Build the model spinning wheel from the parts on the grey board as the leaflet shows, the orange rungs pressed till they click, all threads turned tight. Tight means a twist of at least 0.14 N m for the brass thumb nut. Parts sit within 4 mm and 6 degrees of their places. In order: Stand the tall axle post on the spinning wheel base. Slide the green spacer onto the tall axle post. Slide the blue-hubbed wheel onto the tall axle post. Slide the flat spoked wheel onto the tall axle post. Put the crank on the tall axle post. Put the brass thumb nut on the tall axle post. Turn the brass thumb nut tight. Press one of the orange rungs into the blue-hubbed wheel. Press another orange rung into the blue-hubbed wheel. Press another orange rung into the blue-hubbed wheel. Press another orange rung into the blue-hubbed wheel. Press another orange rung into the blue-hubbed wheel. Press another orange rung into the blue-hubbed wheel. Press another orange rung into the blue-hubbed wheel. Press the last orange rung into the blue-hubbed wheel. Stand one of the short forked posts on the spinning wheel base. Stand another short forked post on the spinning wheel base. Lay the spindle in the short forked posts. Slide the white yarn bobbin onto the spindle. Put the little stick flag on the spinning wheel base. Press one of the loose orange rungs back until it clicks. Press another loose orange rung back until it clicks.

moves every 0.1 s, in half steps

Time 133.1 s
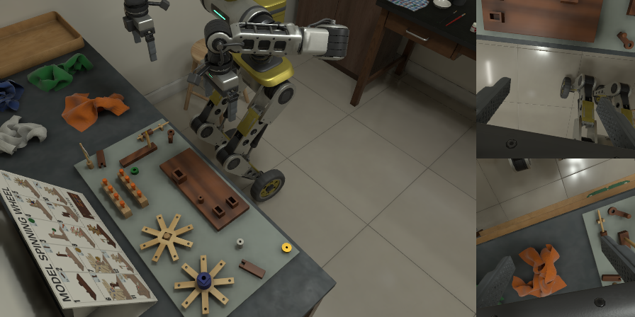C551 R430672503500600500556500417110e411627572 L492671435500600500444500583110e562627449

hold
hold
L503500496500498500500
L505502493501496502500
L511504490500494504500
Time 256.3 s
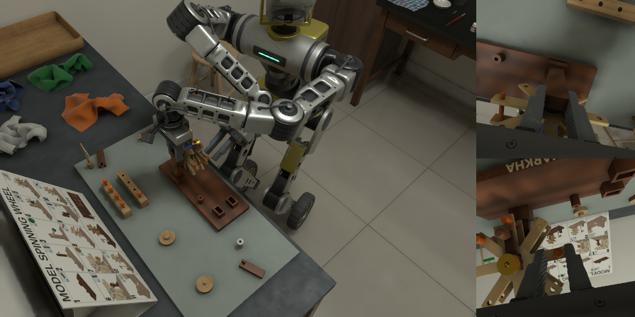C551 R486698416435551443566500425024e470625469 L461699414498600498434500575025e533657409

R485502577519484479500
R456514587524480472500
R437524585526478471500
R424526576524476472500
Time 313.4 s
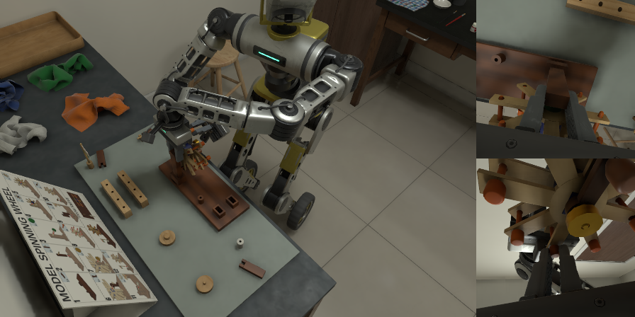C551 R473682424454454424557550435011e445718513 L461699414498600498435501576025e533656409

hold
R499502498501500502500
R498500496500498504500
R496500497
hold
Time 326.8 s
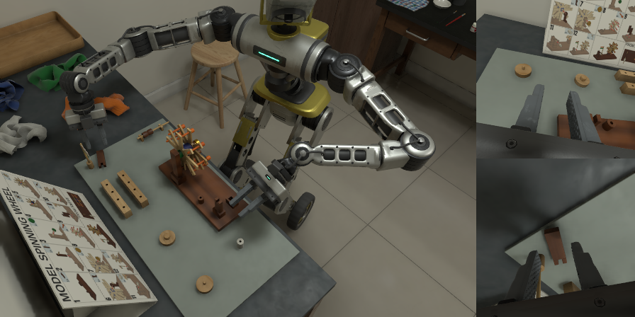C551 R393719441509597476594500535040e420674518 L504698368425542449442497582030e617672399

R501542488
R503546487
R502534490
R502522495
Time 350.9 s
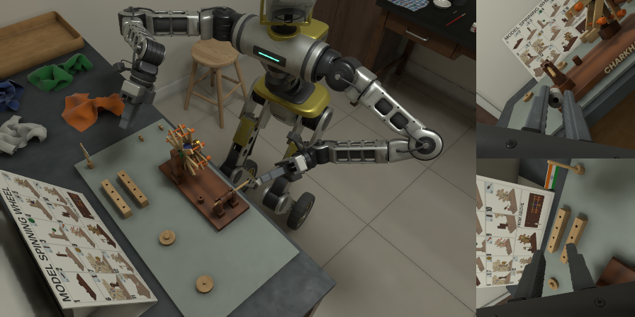C551 R425683427462577448517561577028e419658520 L521712405412499452472582549017e634684415

R500500500 L467484505468502512500
L481492498485500505500
hold
hold
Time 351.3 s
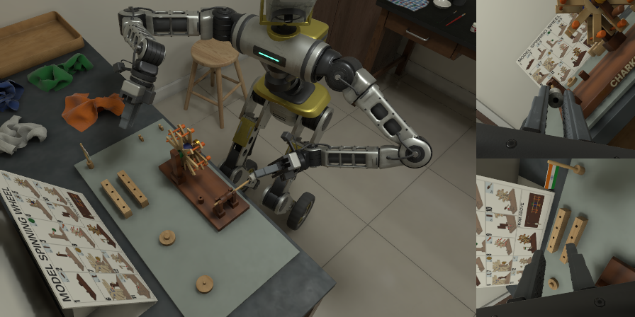C551 R425683427462577448517561577028e419658520 L517710405412487454468587537017e630691414

L499502498500500500500
hold
L500500500
L499500498
L494502492
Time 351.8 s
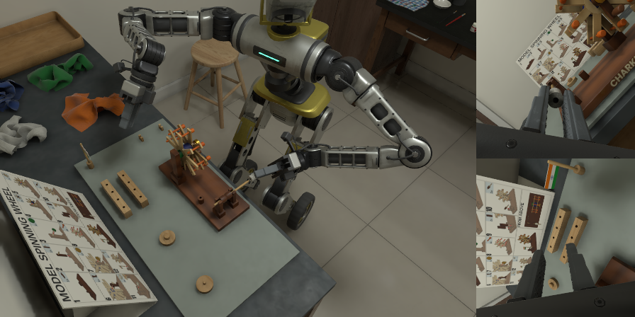C551 R425683427462577448517561577028e419658520 L517710405412487454468587537017e630691414

L489502487
L490500489
L490500489
L487500488
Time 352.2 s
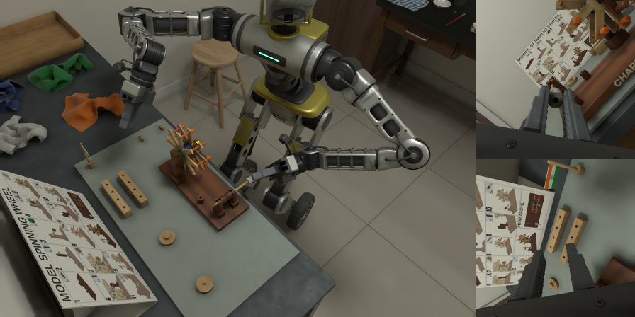C551 R425683427462577448517561577028e419658520 L514710403412487454468587537017e629692414

L488500490
hold
hold
L500500500
hold
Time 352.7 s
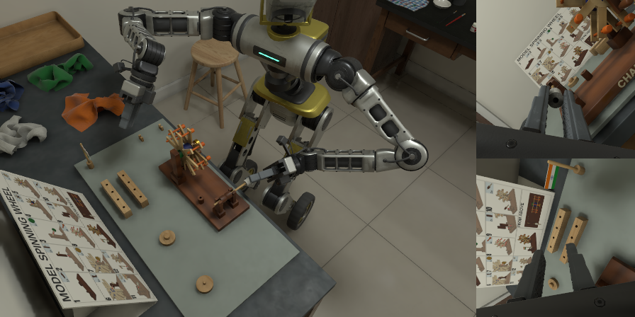C551 R425683427462577448517561577028e419658520 L513710401412487454468587537017e628693413

L493500495
L478500482
L469500473
L469498473
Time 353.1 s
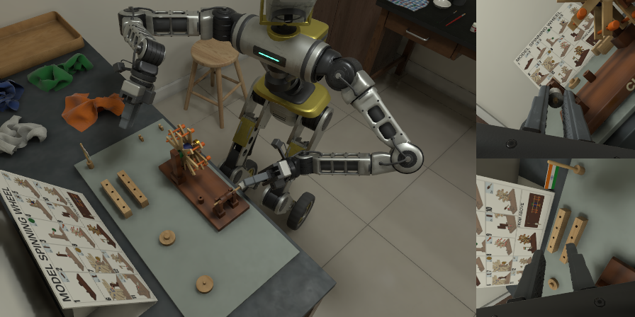C551 R425683427462577448517561577028e419658520 L508710397412487454467587537017e625695412

L476498479
L484500486
L492500493e490500494
Le494498496
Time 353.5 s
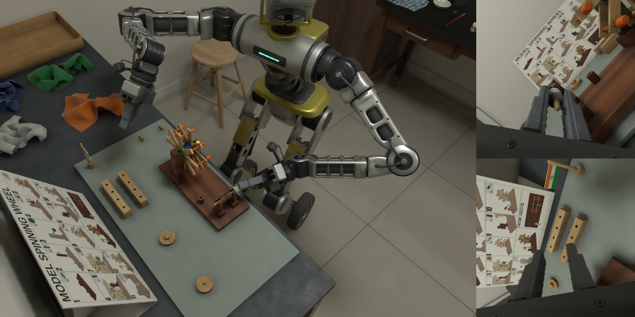C551 R425683427462577448517561577028e419658520 L505710395412487454468587537017e622696411

L499500498
hold
hold
hold
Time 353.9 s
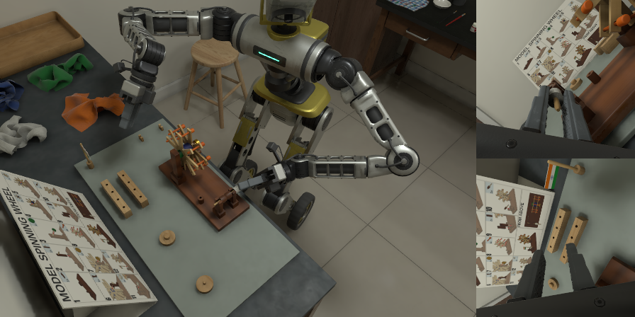C551 R425683427462577448517561577028e419658520 L505710394412487454468587537017e622696411

R500500500500500500492 L501500502500500500510
hold
hold
hold
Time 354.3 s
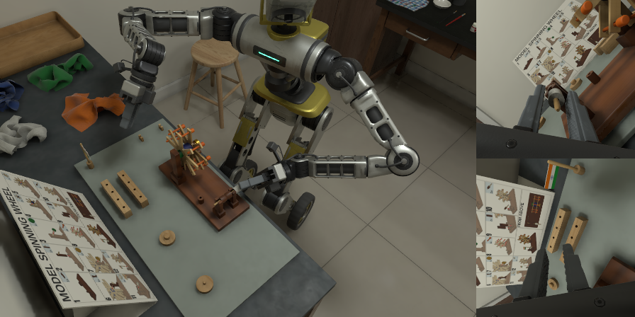C551 R425683427462577448517561577020e419658520 L505710395412487454468587537027e622696411

R488508504504492513500 L512502505
R466528513516478541500 L537508515502498499500
R445546521527466563500 L547514501506496490500
R434556524535464570500 L536522455513492476500
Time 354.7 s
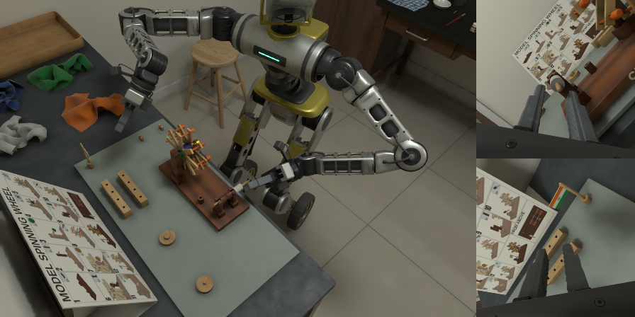C551 R417690430447569450484549585020e418659523 L512712395413493452472587539027e627692412

R428560522537466569500 L516522411519486466500
R428562516538472562500 L502516396521486465500
R429558511535478552500 L495506400520488468500e483460470
R440546501526486538500 L495498409520486468500e476456465
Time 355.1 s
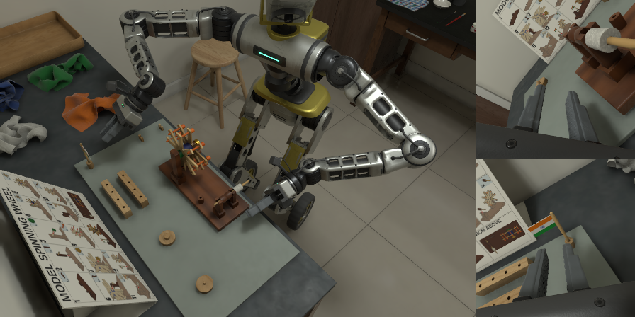C551 R402703433430555455453512587020e418663526 L513715373420522444489586550027e626684408

R451534491517492525500 L498490420520486468500e475456468
R460528487513494516500 L501486430520486468500e474456471
R475516490507496510500 L508478445521486465500
L515468459522486464500
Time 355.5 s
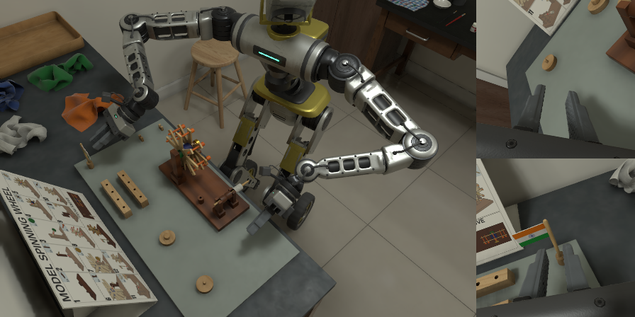C551 R395708431426550456449500586020e418665524 L513710359434548442503579561027e621674401

L523462470523484462500
L532454488529482454500
R500500500 L536454509529484452500
L525470514518490469500
